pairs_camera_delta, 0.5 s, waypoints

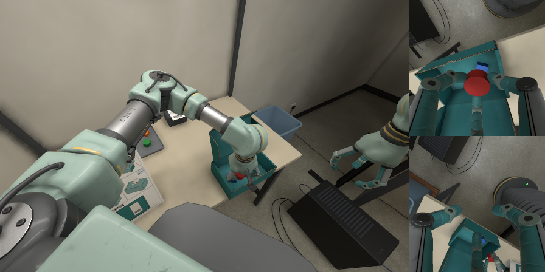R 442 106 470, 0 69 73, -82 41 -39, 60, tips 0 -38 147, 33 19 147, -33 19 147. L 137 141 600, 10 56 83, -78 56 -28, 39, tips 0 28 145, 24 -13 145, -23 -13 145. Base. Camera 678, 0 -68 -73

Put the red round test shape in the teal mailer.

R: position x=+1 y=+0 z=+0 rotation rx=+0.0 ry=+0.0 rz=+0.0 grip=+1 thumb thumb_x=+0 thumb_y=+0 thumb_z=+0 index index_x=+0 index_y=+0 index_z=+0 middle middle_x=+0 middle_y=+0 middle_z=+0 | L: position x=+94 y=-57 z=+73 rotation rx=+0.7 ry=+7.2 rz=+6.2 grip=-15 thumb thumb_x=+0 thumb_y=-9 thumb_z=-3 index index_x=-12 index_y=+7 index_z=-5 middle middle_x=+11 middle_y=+6 middle_z=-4 | base forward=+0 left=+0 turn_left=+0.0
